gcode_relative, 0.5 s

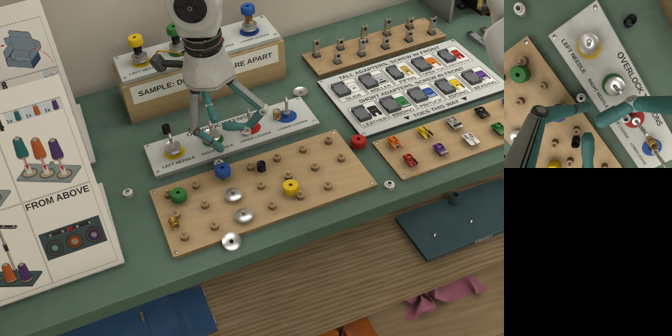R 310 -670 30, 0 0 -100, -82 -57 0, 8, tips 0 0 200, 14 8 146, -14 8 146. Base. Camera 368 112 732, -10 -71 -70, -97 22 -9

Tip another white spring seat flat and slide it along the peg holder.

G91 G1 X2.4 Y2.2 Z-0.4 A0.0 B0.0 C-10.0 S8.2
